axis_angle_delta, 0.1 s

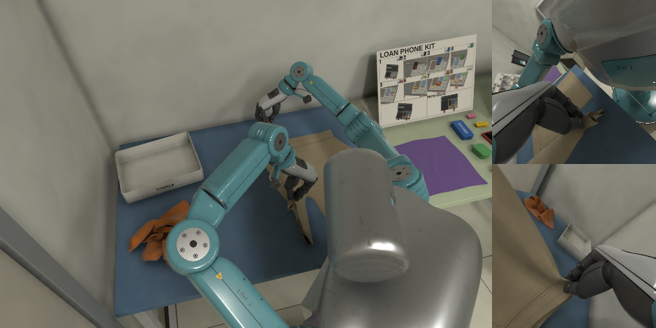R 617 -422 937, 9 11 -99, 67 73 14, 0, tips 15 36 125, 22 50 126, 5 52 126. L 330 -113 1050, 12 13 -98, 66 73 18, 0, tips 15 -37 125, 21 -50 126, 5 -49 126. Base. Camera 97 376 1781, 41 -52 -75, -82 -57 -6

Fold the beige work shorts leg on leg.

right position: 0.0 -0.1 0.0; rotation: 0.42 -0.87 0.26 0.1; gripper: 0.0; thumb: 0.6 4.1 -2.3; index: -0.4 -2.8 -1.6; middle: 0.0 -1.4 -0.9
left position: 0.0 0.0 0.0; rotation: 0.85 -0.53 0.06 0.2; thumb: 0.6 -4.1 -2.2; index: -0.3 2.7 -1.4; middle: 0.0 1.3 -0.8
base: -1.4 -1.6 0.0
